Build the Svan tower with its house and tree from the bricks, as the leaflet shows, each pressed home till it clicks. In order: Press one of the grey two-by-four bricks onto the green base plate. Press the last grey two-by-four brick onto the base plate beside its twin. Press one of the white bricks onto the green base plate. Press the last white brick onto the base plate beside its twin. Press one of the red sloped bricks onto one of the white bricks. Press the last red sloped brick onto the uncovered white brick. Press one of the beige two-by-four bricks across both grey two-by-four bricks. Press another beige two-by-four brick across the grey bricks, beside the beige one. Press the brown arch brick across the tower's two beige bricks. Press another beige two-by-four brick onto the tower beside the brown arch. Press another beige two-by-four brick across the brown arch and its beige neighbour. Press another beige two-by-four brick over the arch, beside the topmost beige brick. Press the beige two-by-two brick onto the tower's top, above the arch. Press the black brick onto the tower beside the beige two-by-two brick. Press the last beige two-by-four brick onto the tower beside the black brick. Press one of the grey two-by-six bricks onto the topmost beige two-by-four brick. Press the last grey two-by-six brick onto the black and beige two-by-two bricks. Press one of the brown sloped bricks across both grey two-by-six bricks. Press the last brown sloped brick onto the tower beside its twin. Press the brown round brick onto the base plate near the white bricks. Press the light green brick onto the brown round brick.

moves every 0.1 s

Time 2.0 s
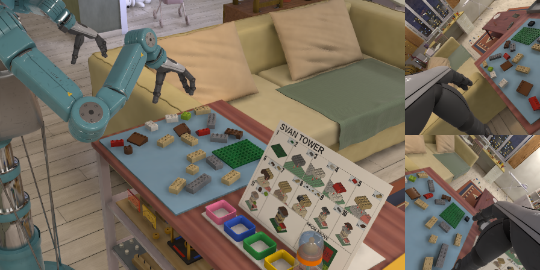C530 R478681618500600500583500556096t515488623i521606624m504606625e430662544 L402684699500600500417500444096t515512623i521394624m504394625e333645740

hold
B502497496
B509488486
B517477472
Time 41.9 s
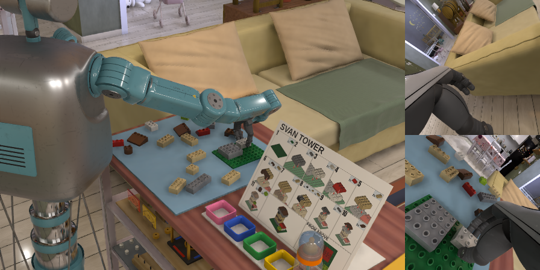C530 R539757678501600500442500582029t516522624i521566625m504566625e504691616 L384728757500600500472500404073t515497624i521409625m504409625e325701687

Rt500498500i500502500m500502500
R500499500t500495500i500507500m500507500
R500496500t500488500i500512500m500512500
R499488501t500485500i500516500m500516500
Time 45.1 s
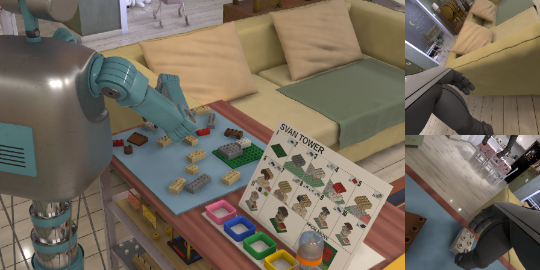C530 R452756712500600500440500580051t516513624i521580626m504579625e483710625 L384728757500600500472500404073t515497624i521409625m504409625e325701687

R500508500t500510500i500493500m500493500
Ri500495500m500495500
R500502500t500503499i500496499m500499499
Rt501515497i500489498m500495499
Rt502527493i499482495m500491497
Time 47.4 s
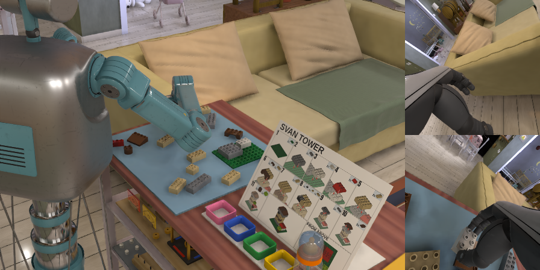C530 R476749701500600500478500598042t515517624i521574625m504574625e494709607 L384728757500600500472500404073t515497624i521409625m504409625e325701687

R537499484499519500500
R537499483500518500500
R538499483500518500500
R538499483500519500500
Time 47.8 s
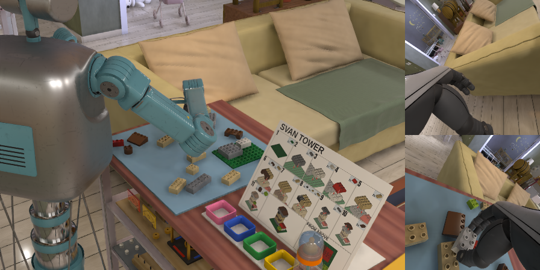C530 R492749694500600500505500600042t515517624i521574625m504574625e497707598 L384728757500600500472500404073t515497624i521409625m504409625e325701687

R538499484500519500500
R537499484499519499500
R538499483499519499500
R538499483500519500500
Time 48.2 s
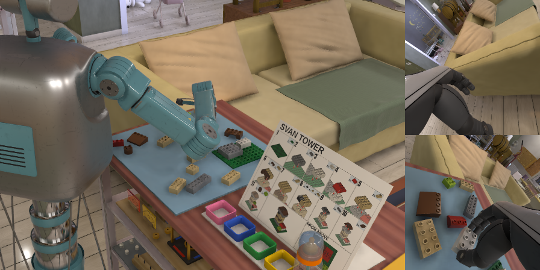C530 R508748687500600500533501594042t515517624i521574625m504574625e499705591 L384728757500600500472500404073t515497624i521409625m504409625e325701687

R538499483500518500500t502523495m500492498
R538499483499519500500
R538499483499519499500
R537499484500519499500
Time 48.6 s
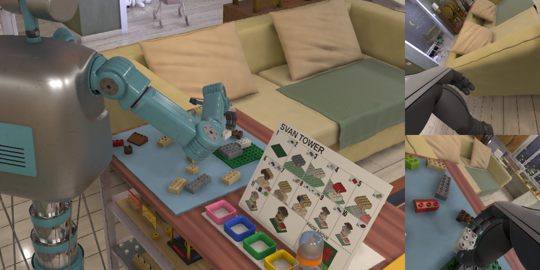C530 R524748679499600499557501582042t515517624i520574625m504574625e500703587 L384728757500600500472500404073t515497624i521409625m504409625e325701687

R537500483500519500500
R537500484500518500500
R533501486499516499500
R528502488499514499500
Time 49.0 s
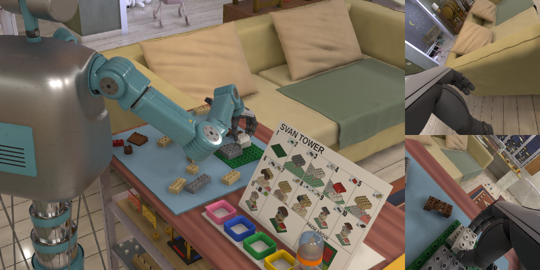C530 R539748672499600499576501564042t515517624i520574625m504574625e501703586 L384728757500600500472500404073t515497624i521409625m504409625e325701687

R520507491500510500500
R512511495500506500500
R505510498
R501505500500501499500
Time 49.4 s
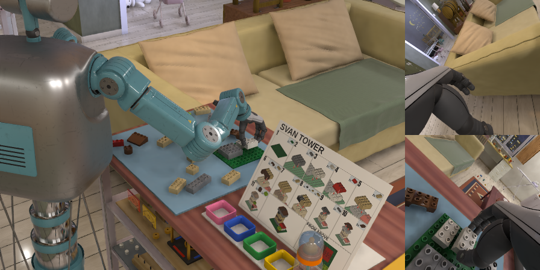C530 R545751670499600499583501556042t515517624i520574625m504574625e500704587 L384728757500600500472500404073t515497624i521409625m504409625e325701687

hold
hold
R500500500
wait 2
R499503502
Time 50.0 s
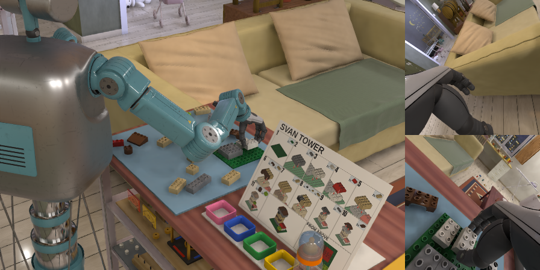C530 R545752670500600499583501556042t515517624i520574625m504574625e500704587 L384728757500600500472500404073t515497624i521409625m504409625e325701687

R497506504501500500500
R497507503
R499506501
R500505500
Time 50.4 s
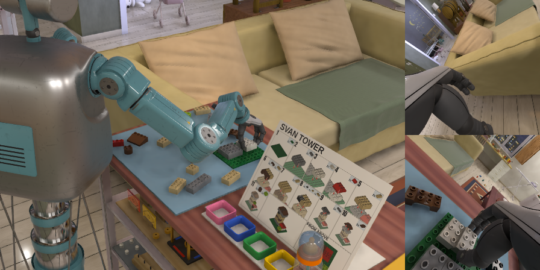C530 R544754671500600500583500556042t515517624i520574625m504574625e499705588 L384728757500600500472500404073t515497624i521409625m504409625e325701687

R500504501
hold
R500503500
hold
hold
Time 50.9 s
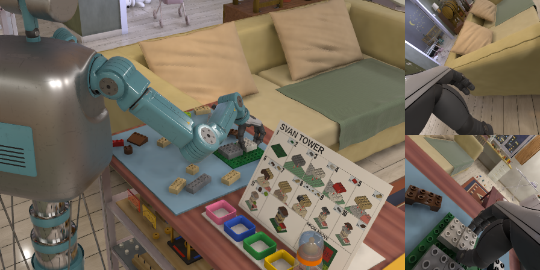C530 R544755671500600500583500556042t515517624i520574625m504574625e498706588 L384728757500600500472500404073t515497624i521409625m504409625e325701687

R500507500
R500512500
R500515499
R500515499
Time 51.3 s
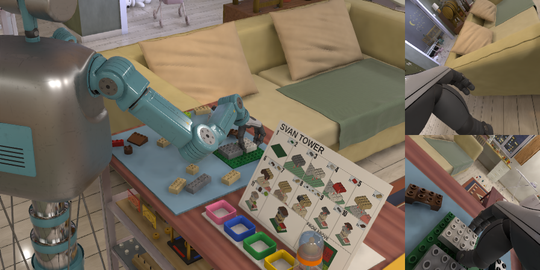C530 R544756671500600501583499556042t515516624i520573625m504573624e498706589 L384728757500600500472500404073t515497624i521409625m504409625e325701687

R499515499
R499514499t502525495i500485497
R499510499t502526495m500493499
R499507499
R499506499
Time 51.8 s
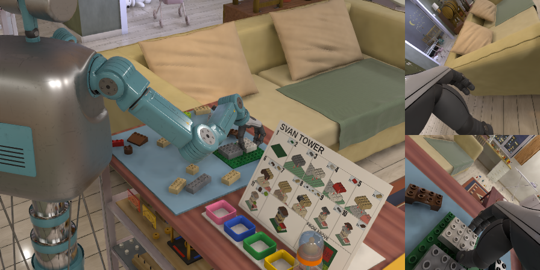C530 R544756671500600501583499556042t515516624i521572625m504573625e498706589 L384728757500600500472500404073t515497624i521409625m504409625e325701687

Ri500485496
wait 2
R499505499t501513498i500492499m500496499
R499504499t499500500i500500501m500499500
R499503500t500499500i500501500m500501500
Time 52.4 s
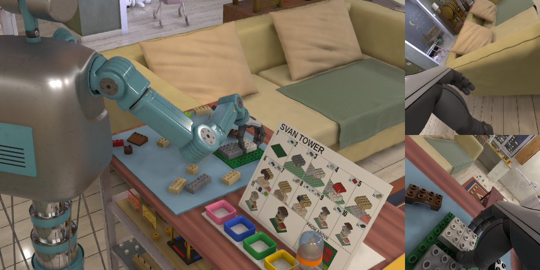C530 R544756671500600501583500556044t515515624i521574626m504574625e498706588 L384728757500600500472500404073t515497624i521409625m504409625e325701687

Rt500498500i500501500m500502500
R499502499t500498500i500502500m500502500
R500500499t500498500i500502500m500503500
R500498499t500497500i500502500m500502500
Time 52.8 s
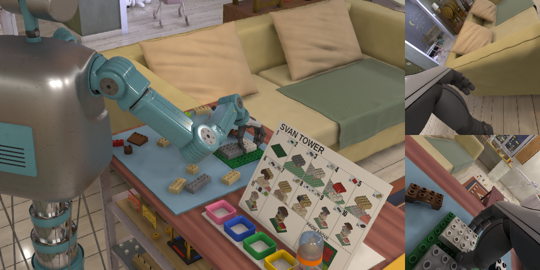C530 R544756671500600500583500556048t515513624i521576626m504577625e498706588 L384728757500600500472500404073t515497624i521409625m504409625e325701687

R500496500t500497500
R500494500
R500491500
R500489500t500501500i500502500m500501500
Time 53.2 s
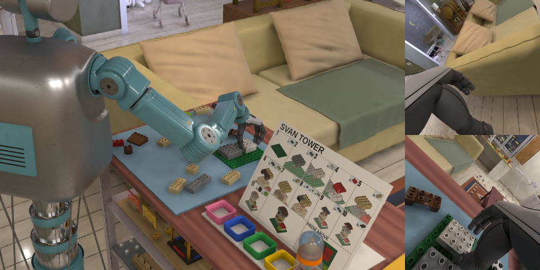C530 R544753671500600500583500556051t515511624i521577626m504578625e499705588 L384728757500600500472500404073t515497624i521409625m504409625e325701687

R500488500t500503500
R500492500m500501500
Rm500501500
hold
hold
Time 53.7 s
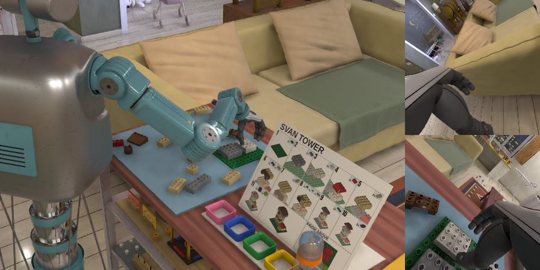C530 R544750671500600500583500556050t515514624i521579626m504579625e499704588 L384728757500600500472500404073t515497624i521409625m504409625e325701687

R494499505t500495500i500506500m500506500
R486499510500501500500t500489500i500512500m500512500
R478499516500502500500t500488500i500512500m500512500
R472499520500503500500
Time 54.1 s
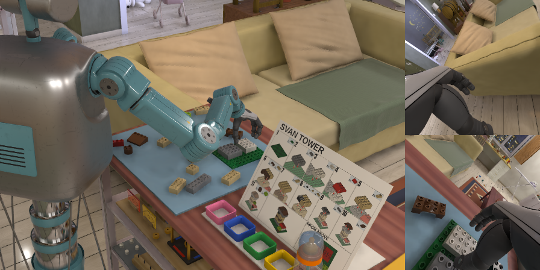C530 R539750675500600500584500555069t515505624i521589626m504589625e498706591 L384728757500600500472500404073t515497624i521409625m504409625e325701687

R467500524500504500500
R463501526500505500500
R462501528500505500500
R462501528500504500500
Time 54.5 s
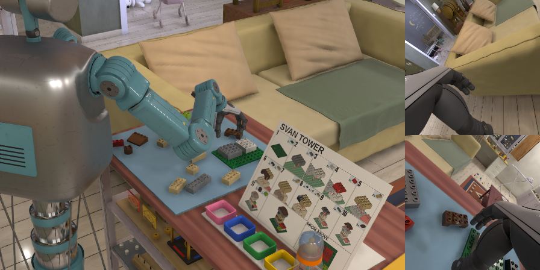C530 R524750686500600500587500549076t515501624i521592626m504592625e492712601 L384728757500600500472500404073t515497624i521409625m504409625e325701687

R462501527500504500500
R463501526500504500500e482506529
R466501524500504500500e483504527
R471501521500503500500
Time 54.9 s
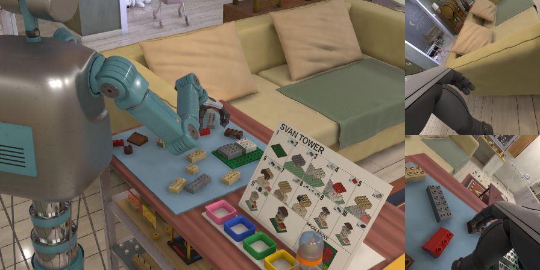C530 R509750697500600500590500544076t515501624i521592626m504592625e484715613 L384728757500600500472500404073t515497624i521409625m504409625e325701687

R478501515500502500500
R484501511500502500500
R492501506
R497501502
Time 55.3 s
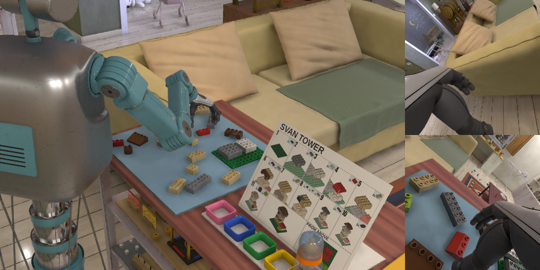C530 R502751702500600500591500541076t515501624i521592626m504592625e480716619 L384728757500600500472500404073t515497624i521409625m504409625e325701687

hold
hold
R501508500t500508500i500496499m500494500
R502516500500499501500t500513500i500490499m500489500
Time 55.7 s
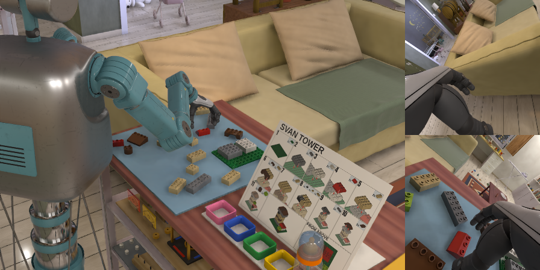C530 R502753702500600500591500541069t515505624i521589625m504589625e479716619 L384728757500600500472500404073t515497624i521409625m504409625e325701687

R501519500t500514500i500488500m500488500
R501515500500500500500t500512500i500487500m500488500
R500509500t500510500i500488500m500489500
Rt500506500i500496500m500498500
